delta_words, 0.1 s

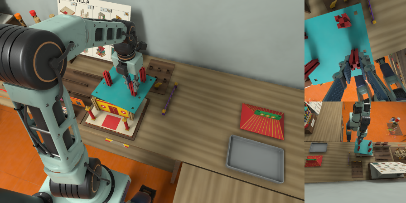R -101 691 510, 1 100 0, 89 -1 -45, 19. Base. Camera 1745, -2 85 53, 100 3 0

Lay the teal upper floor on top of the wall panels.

R left 46 down 6 near 14 ccw 7 tipleft 1 close 19 B500500500
